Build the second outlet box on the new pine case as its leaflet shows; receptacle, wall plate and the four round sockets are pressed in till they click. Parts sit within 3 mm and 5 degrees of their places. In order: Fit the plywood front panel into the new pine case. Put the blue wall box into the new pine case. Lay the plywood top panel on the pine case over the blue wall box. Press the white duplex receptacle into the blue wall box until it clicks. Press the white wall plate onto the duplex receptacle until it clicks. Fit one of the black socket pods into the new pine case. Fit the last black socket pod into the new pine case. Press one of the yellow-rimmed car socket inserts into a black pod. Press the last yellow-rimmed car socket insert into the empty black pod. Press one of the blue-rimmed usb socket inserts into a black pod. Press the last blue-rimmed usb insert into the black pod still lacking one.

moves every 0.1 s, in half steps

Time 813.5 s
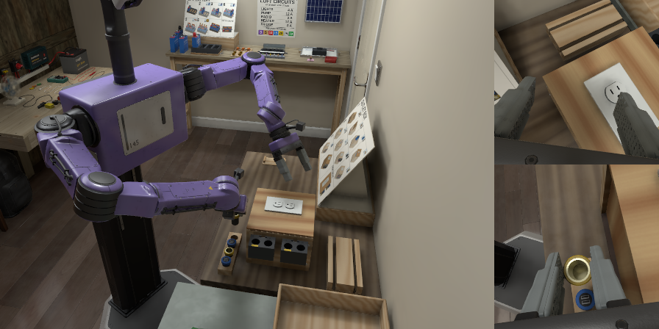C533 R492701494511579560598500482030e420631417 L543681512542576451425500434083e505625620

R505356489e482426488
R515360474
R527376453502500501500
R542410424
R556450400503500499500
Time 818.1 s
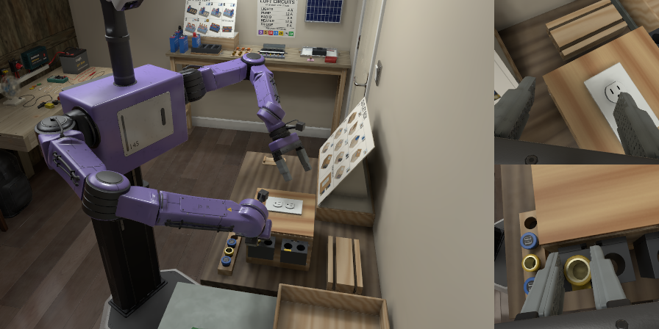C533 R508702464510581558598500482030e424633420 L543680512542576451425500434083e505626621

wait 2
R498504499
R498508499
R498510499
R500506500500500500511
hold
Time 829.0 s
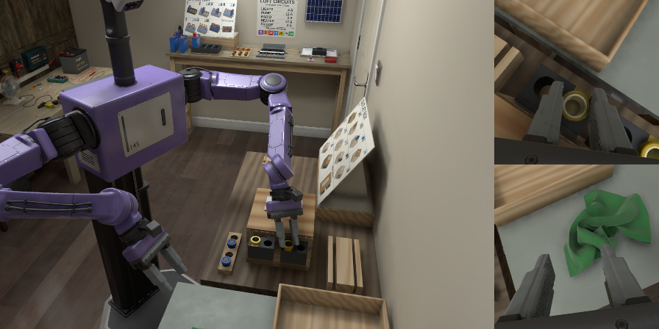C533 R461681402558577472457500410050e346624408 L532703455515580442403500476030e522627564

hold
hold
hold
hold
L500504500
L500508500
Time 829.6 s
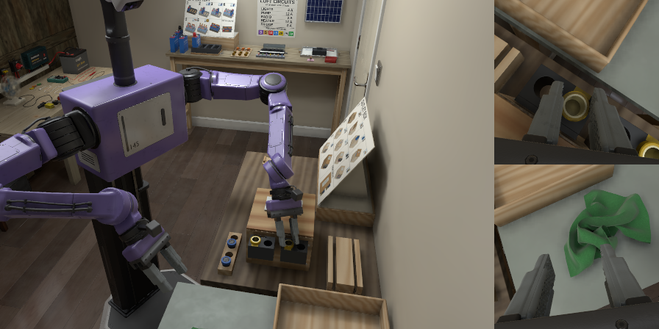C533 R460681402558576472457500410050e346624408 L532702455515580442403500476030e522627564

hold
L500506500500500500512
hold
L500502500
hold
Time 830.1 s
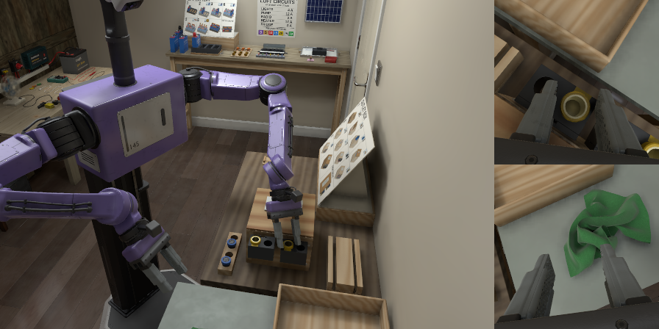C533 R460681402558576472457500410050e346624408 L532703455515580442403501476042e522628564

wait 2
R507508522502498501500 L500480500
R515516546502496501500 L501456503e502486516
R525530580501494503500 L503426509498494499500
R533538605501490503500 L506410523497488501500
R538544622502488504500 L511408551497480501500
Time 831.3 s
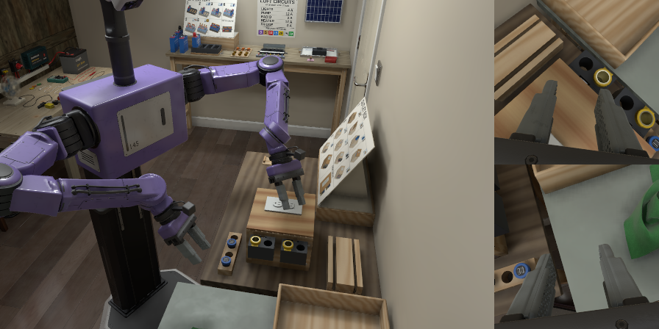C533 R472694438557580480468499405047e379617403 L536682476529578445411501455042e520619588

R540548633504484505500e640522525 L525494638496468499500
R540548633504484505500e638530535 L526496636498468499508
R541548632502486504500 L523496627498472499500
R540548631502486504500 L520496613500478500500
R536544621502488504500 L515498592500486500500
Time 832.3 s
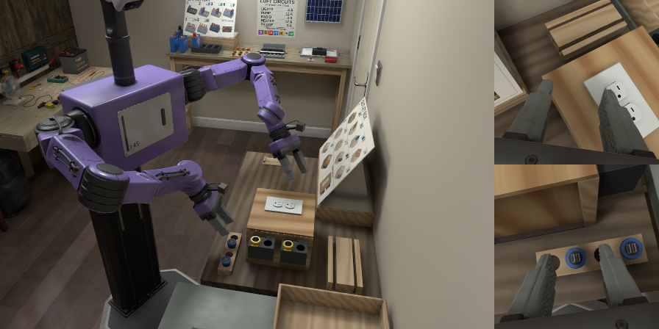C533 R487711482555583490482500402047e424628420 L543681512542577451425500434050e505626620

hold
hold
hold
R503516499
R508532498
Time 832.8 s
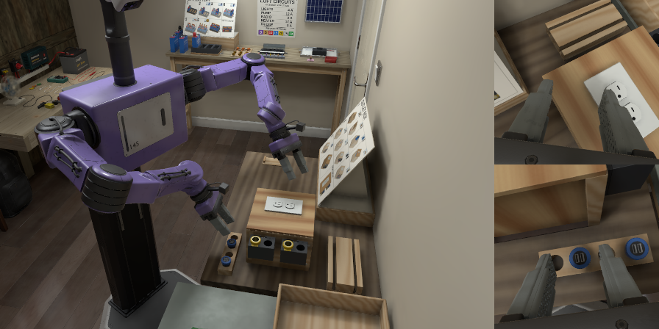C533 R487712483555583490482500402047e425628421 L543681512542577451425500434050e505626620

R514550497
R517556497501500498500
R517552497
R514546497
R511538498
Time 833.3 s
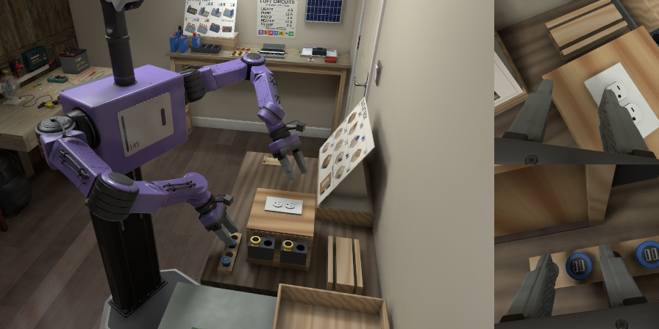C533 R490723482555583490482500402047e426635422 L543681512542577451425500434050e505626620

R510532500
R506522499
hold
hold
hold
R500500500500500500460
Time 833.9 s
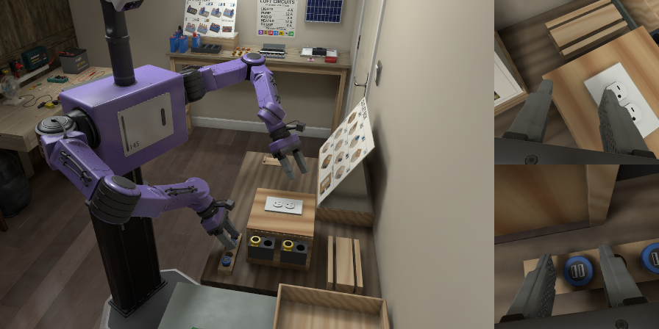C533 R491726482555583490482500402047e427638423 L543681512542577451425500434050e505626620

R500500500500500500460
R500500500500500500460
R500500500500500500490
R500500500500500500490
R500500500500500500490
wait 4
R500476500
R500452500
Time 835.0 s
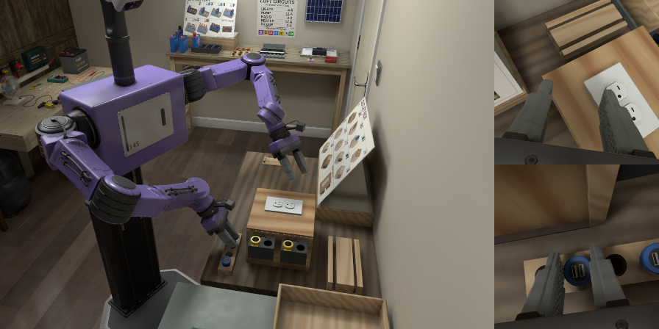C533 R491726482555583490482500402029e427638423 L543681512542577451425500434050e505626620

R500418500
R500392500
R500372500
R499362497
R498356492
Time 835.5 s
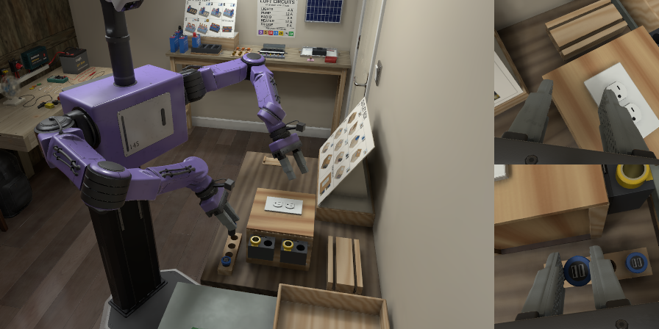C533 R491705482555583490482500402029e424625420 L543681512542577451425500434050e505626620

R495360482
R499382456
R507414430502500501500
R542450417
R580478417
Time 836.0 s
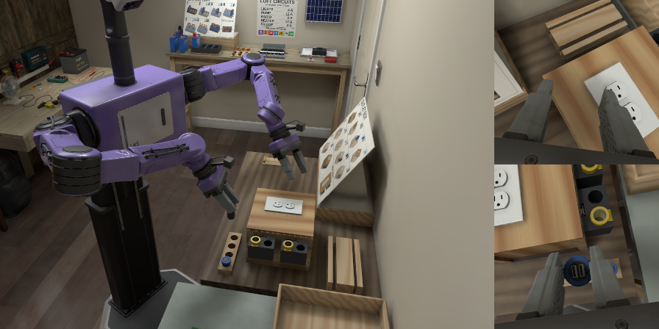C533 R493683472555583491482501402029e413613414 L543681512542577451425500434050e505626620

R613494429
R629504442501498498500
R618522454
R596540466
R562552477
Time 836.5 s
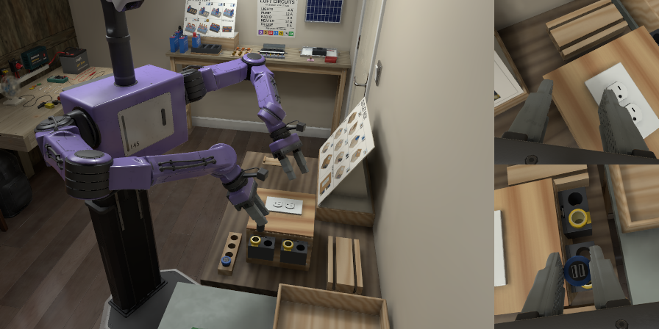C533 R515685461555583492483502401029e419618417 L544681512542577451425500434050e505626620

R532554488
R513540495
R503524499
hold
hold
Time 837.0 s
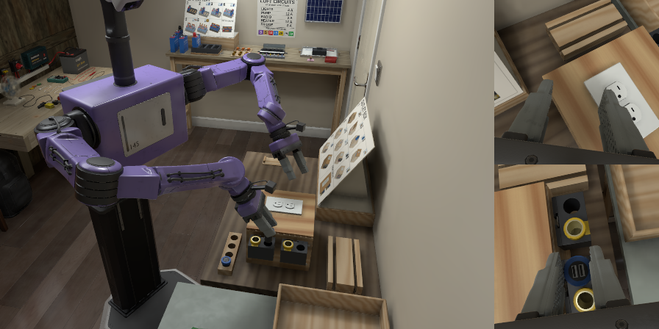C533 R519692459556583492483502401029e422623419 L543681512542577451425500434050e505626620

R500500500
hold
R500504500
R501510503500502500500
R501516503
R499520502
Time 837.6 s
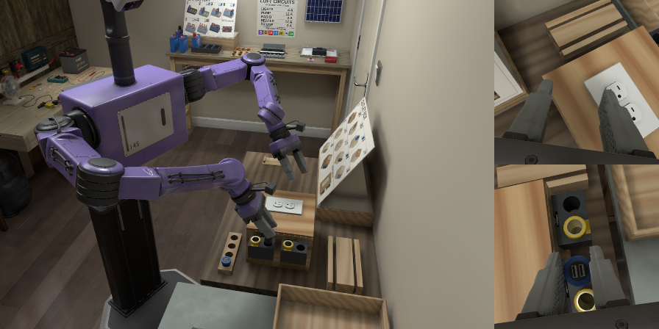C533 R519694459555583491482502402029e422623419 L543681512542577451425500434050e505626620

R499520502
R499520502
R500516500
hold
hold
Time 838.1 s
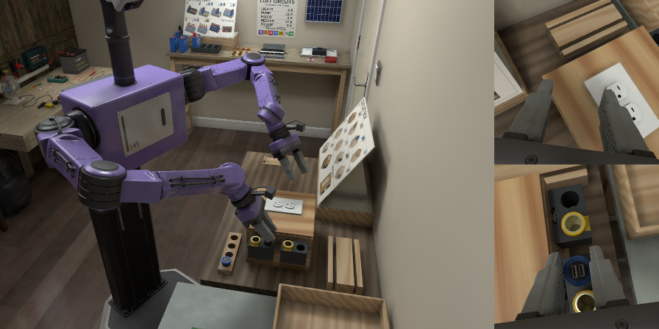C533 R519697459555583491482502402029e423625419 L543681512542577451425500434050e505626620

hold
hold
R500512500
R500524500
R500530500
R500530500
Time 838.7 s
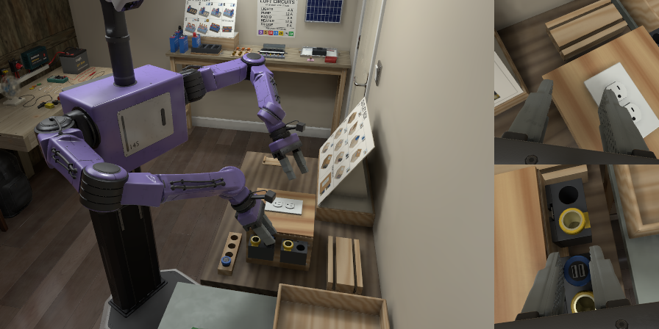C533 R519701459555583492482502402029e423627420 L543681512542577451425500434050e505626620

R501526498
R503522499
R503522499
R503522499
R503524499
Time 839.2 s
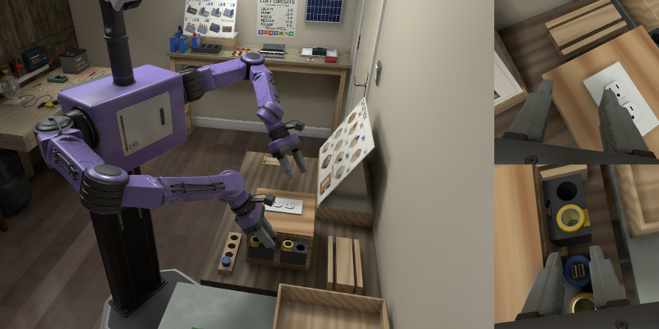C533 R519703459556582491482501402029e424629420 L543680512542576451425500434050e505626620

R503522499
R501512498
R500504500
R498496499
R498492499
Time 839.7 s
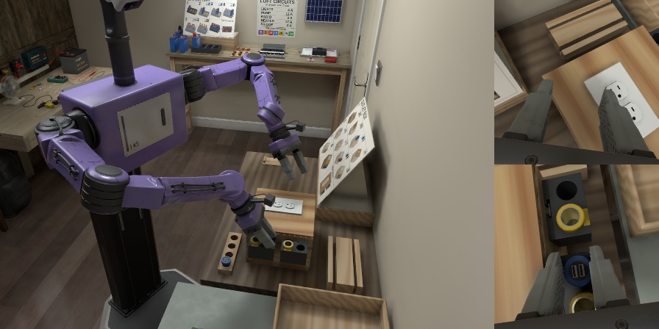C533 R519703459556583491482501402029e424629420 L543681512542577451425500434050e505626620

hold
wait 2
R500496500
hold
R500498500
R500502500
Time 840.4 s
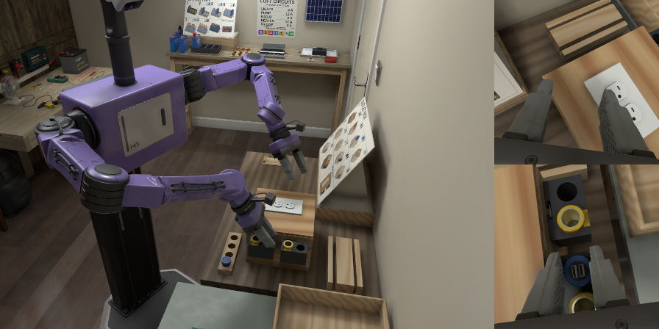C533 R519702459555583491482502402029e424628420 L543681512542577451425500434050e505626620

R499506502
R497508501
hold
R500504500500500500510
R500502500500500500506
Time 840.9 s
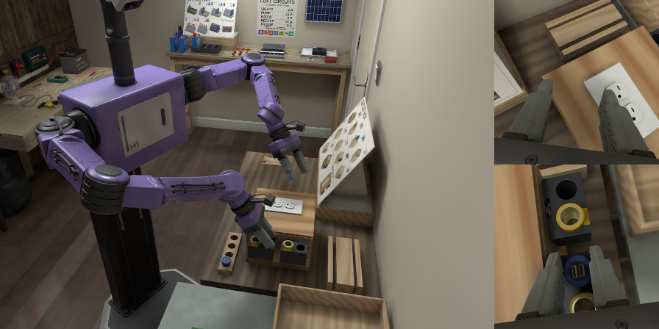C533 R519703459555583491482502402035e424628420 L543681512542577451425500434050e505626620

hold
hold
hold
hold
R498478499
R499454497
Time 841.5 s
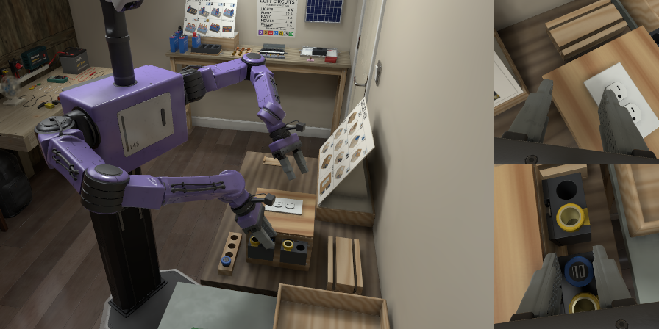C533 R519702459556583491482502402035e424628420 L543681512542577451425500434050e505626620

R498420496
R489406498
R453426505
R415464508499500502503
R383504512
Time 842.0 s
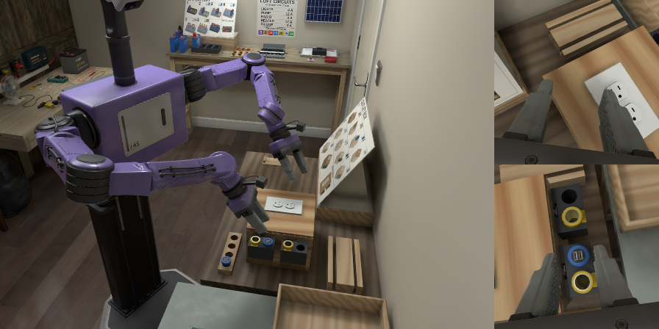C533 R511689460556583491482501402038e418619416 L543681512542577451425500434050e505626620

R370528513499500502503
R370550513
R379566515499500502504
R402582513
R428590509
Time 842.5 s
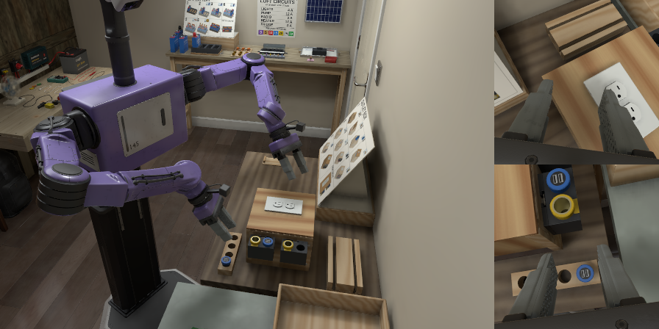C533 R488700462555583490482500402044e407621409 L543681512542577451425500434050e505626620

R457584507
R476570503
R489544502
hold
R497508501
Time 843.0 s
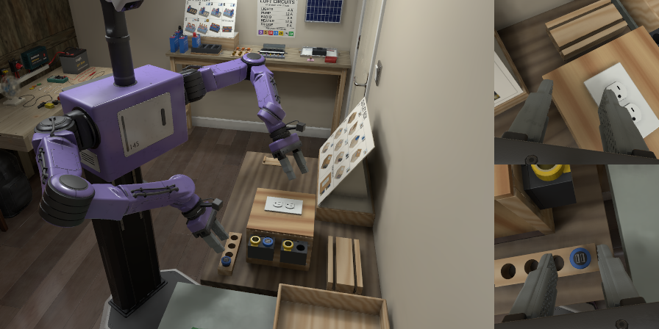C533 R484711463555583490482500402044e407628409 L543681512542577451425500434050e505626620

hold
R500502500
hold
R503508499
R508522498
R511540498498500499500
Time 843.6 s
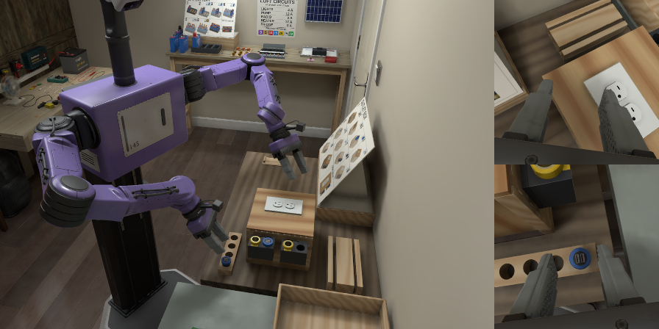C533 R484713463555583490482500402044e408629409 L543681512542577451425500434050e505626620

R517554497
R516556498
R516550498
R514542497
R509536497
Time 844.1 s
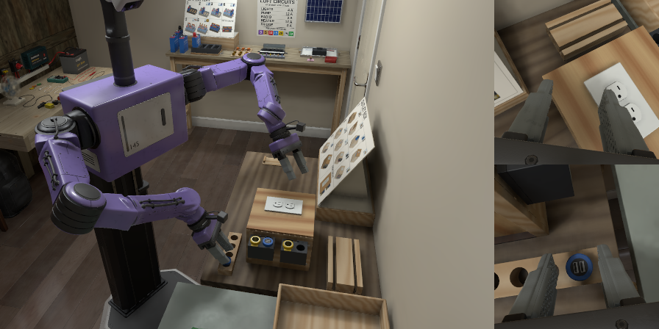C533 R487723462555583490482500402044e411635411 L543681512542577451425500434050e505626620

R508526498
hold
hold
R500502500
hold
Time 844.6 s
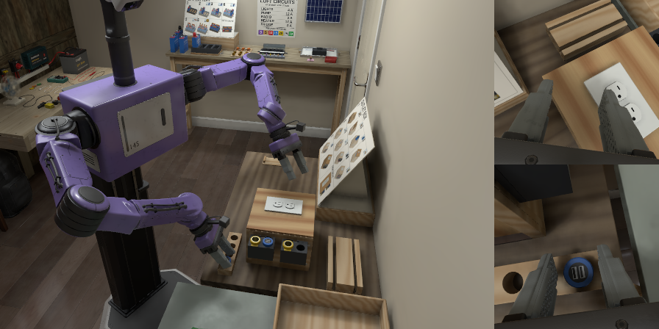C533 R488726462555583490482500402044e412638412 L543681512542577451425500434050e505626620

R500500500500500500460
R500500500500500500460
R500500500500500500470
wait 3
R500480500
R500456500
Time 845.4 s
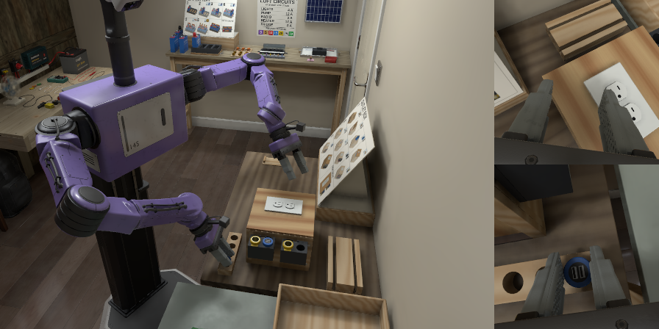C533 R488726462555583490482500402030e412637412 L543681512542577451425500434050e505626620

R500424500
R500402500
R503384499
R507374497
R518368498502500501500
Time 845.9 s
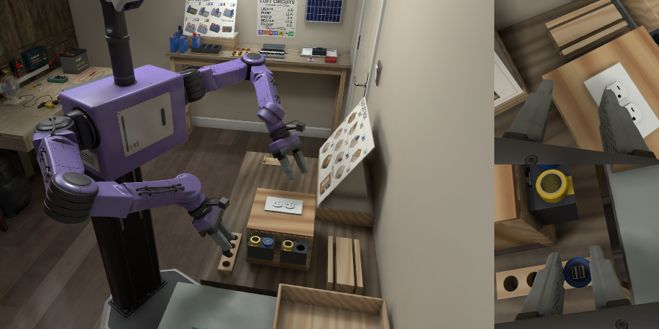C533 R489707462555583490482500402030e409625410 L543681512542577451425500434050e505626620

R534372496
R562386494
R588406492
R610438490
R624466488501500498500
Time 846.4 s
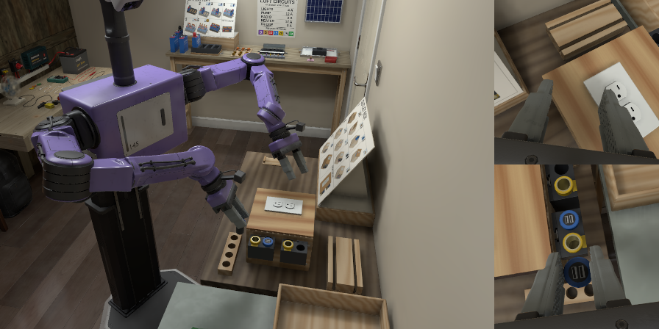C533 R501685461555583490482500402030e411614413 L543681512542577452425500434050e505626620

R633490486
R635504483502500497500
R635512483
R630516482
R621522483
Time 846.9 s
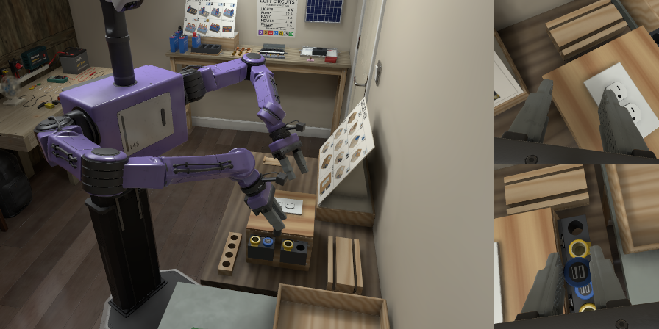C533 R528685457555583491482501402030e426619423 L543681512542577452425500434050e505626620

R605526484
R576534488
R544538491
R521532495
hold
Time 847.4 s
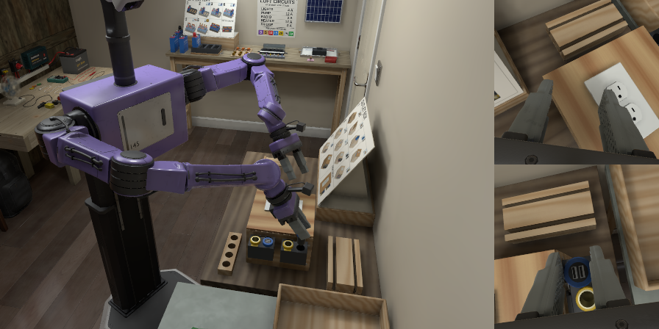C533 R543691455555583491482502402030e435627433 L543681512542577451425500434050e505626620

R501508498500500500500
hold
hold
hold
R497508501
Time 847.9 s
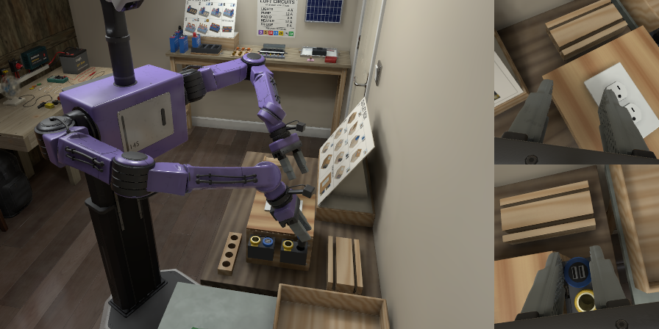C533 R543692455555583491482502402030e436628433 L543681512542577451425500434050e505626620

R496514502
R496520502
R499522502
R500522500
R500520500
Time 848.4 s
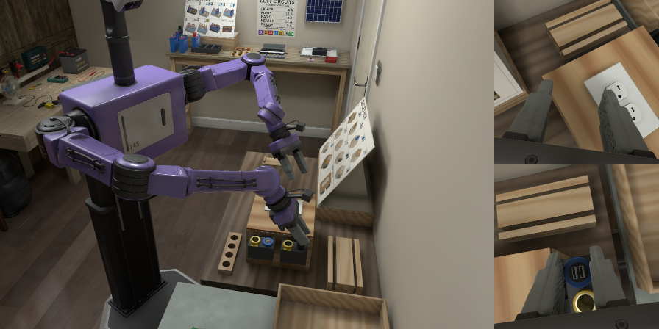C533 R543696455555583491482502402030e436629433 L543681512542577451425500434050e505626620

hold
hold
R500502500
hold
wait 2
R500510500
